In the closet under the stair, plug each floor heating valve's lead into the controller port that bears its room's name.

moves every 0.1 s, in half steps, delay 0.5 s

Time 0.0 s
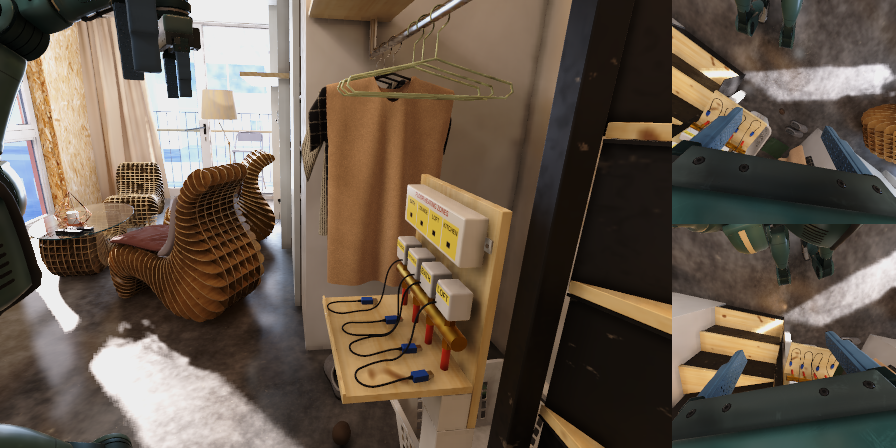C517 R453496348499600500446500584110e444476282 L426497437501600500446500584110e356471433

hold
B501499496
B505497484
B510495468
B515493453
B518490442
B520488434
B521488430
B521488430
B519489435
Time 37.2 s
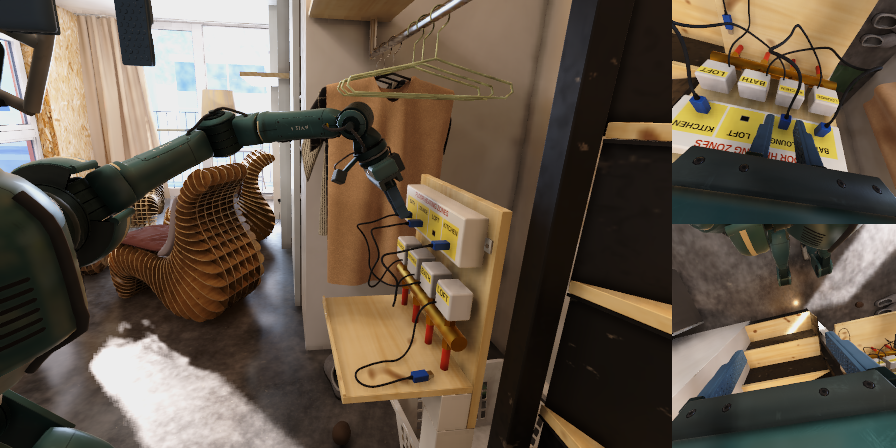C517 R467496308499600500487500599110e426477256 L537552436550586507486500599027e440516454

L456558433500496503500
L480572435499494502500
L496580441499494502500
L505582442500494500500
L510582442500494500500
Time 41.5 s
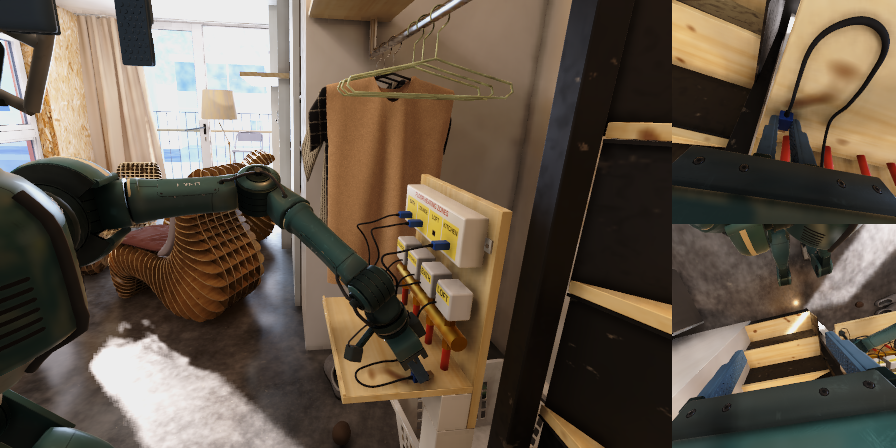C517 R468496308499600500487500599110e426477256 L545619393549586512475501597016e464541428

L415446492500506503500e466446540
L418436501500506503500e457448548
L428428514499506502500e452450548
L447420532500504500500
L467416548500504500500
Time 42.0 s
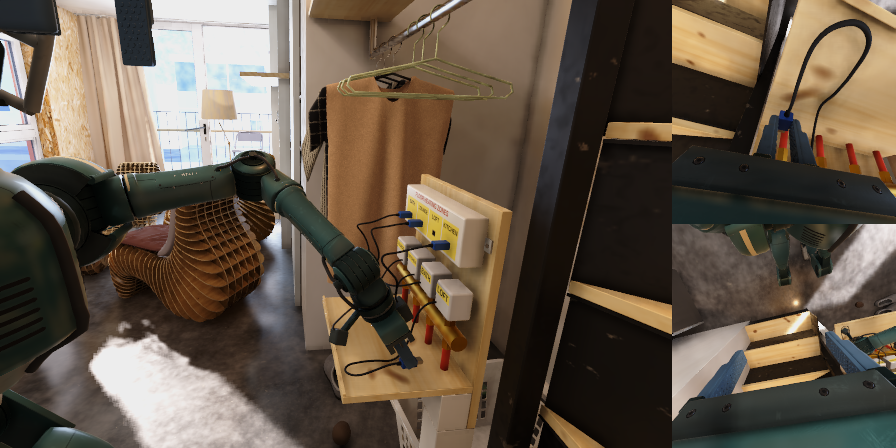C517 R468496308499600500487500599110e426477256 L537609391549586512476501597016e460533434

L483414558499504502500
L492414562500504503500
L496416563502504501500
L503416564
L523424561500502500500
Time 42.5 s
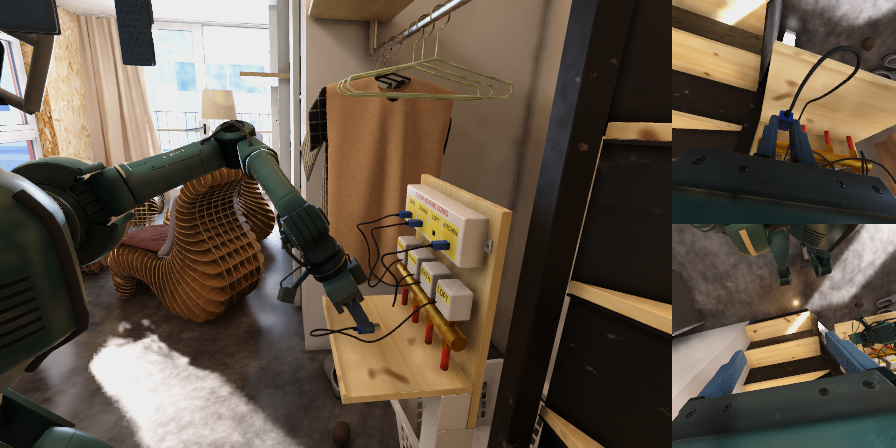C517 R467496308499600500487500599110e426477256 L517591394550586509481500598016e448519447

L547434557500504500500
L572460544e520492480
L586480530501500498500
L585494518
L573500511
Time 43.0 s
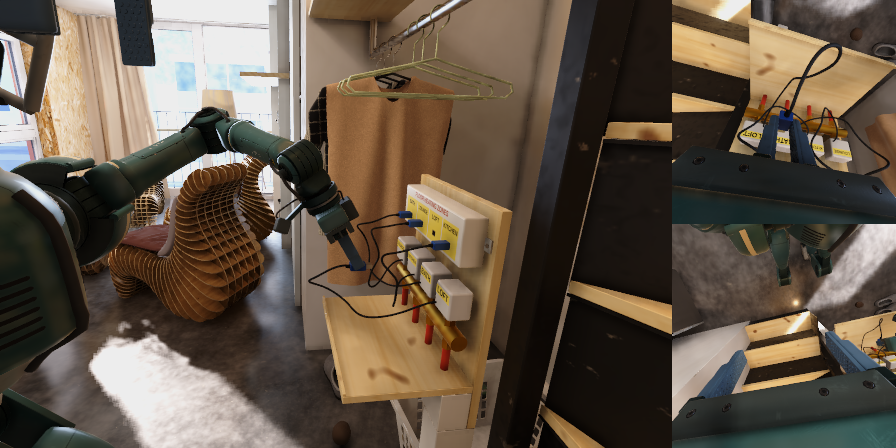C517 R467496308499600500487500599110e426477256 L515568410550586508484500599016e434514458

L556502506
L542502505
L523500503
hold
hold
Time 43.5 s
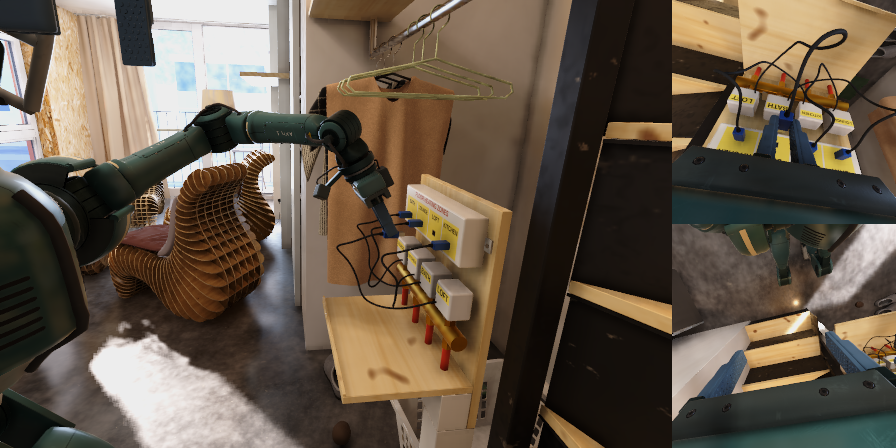C517 R468496308499600500487500599110e426477256 L533557421549587507486500599016e440514453

hold
hold
hold
L503500500
L508500499
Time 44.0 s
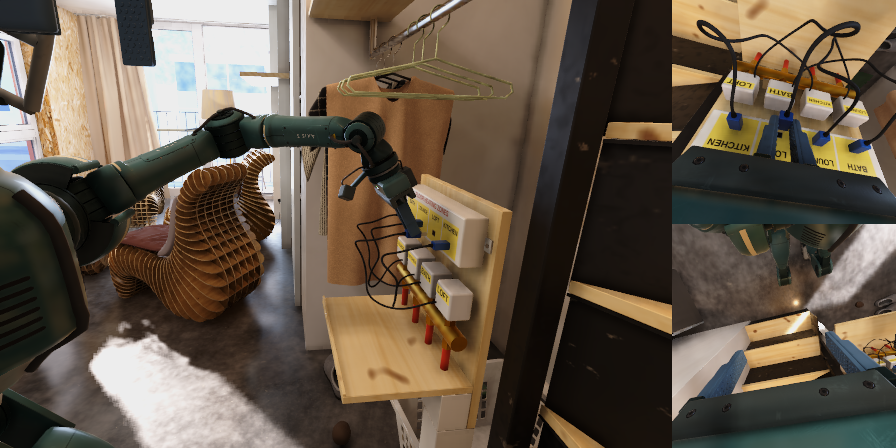C517 R467496308499600500487500599110e426477256 L542558422550586507486500599016e446515448

L511500499500502500500
L512498501
L512500501
L510500500
L510500500
L509498502
L509500502
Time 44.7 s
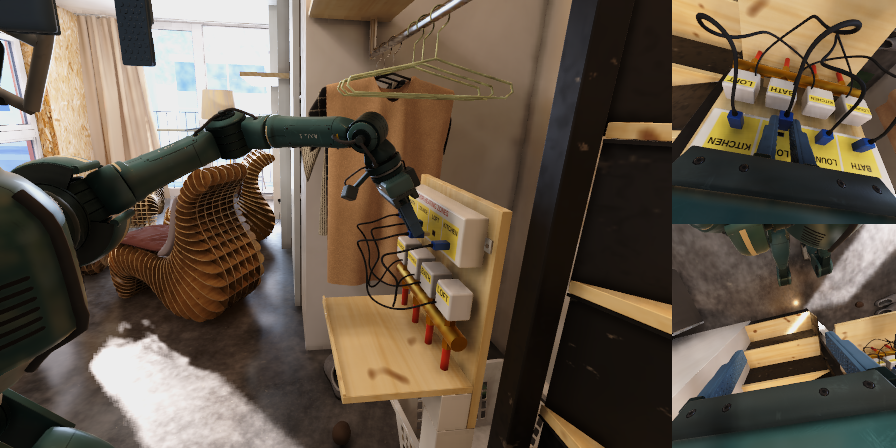C517 R468496308499600500487500599110e426477256 L544558422550586507487500599016e447516447

L510500503
L512500501
L512500501500500497500
L512500501501500496500
L513500503501500496500
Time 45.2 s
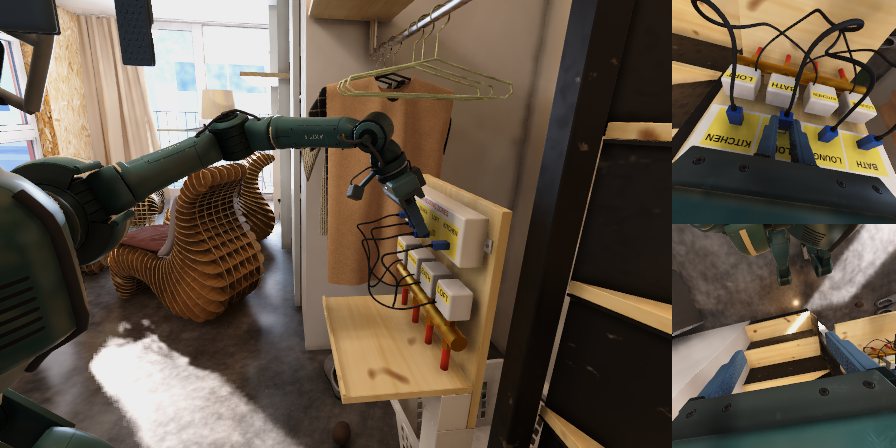C517 R468496308499600500487500599110e426477256 L546558422550586507487500599016e448516445

L516500502501500493500
L519500502
L519500502501500493500
L520500503
hold
